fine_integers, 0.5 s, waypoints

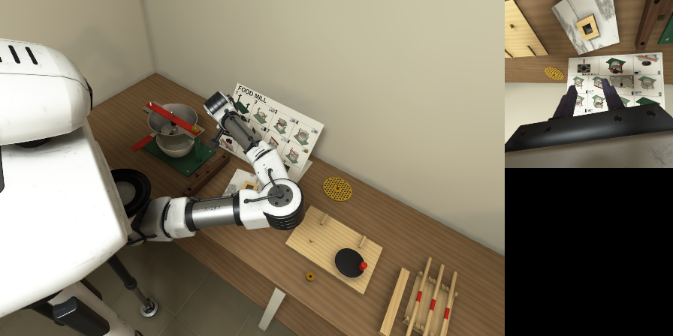R 665 176 1060, 48 0 -88, -44 87 -24, 46. Base. Camera 267 -420 1786, 38 52 -77, 86 -51 8
66510,17628,105973,-6822,25608,-1763,4598,0,0,0

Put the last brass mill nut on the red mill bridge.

70096,-569,101553,-12981,22868,-1839,4598,-4,-12,1
